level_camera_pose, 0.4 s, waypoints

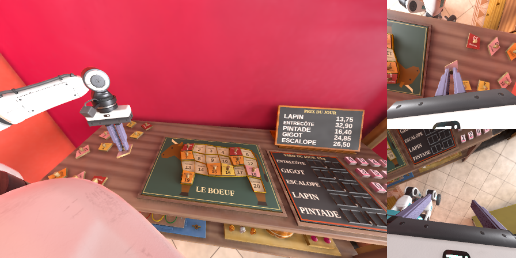R 465 198 -96, 0 100 0, 81 0 -59, 128. L -281 377 368, 2 100 -8, -98 0 -20, 11. Base. Head 36 38. Camera 467, 0 62 79, 100 0 0
R616550226500600500581500441128 L430594342502600492402500480011 B500500500 E500500

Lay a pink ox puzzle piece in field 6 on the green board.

L471594344505600493415501447000 E499500
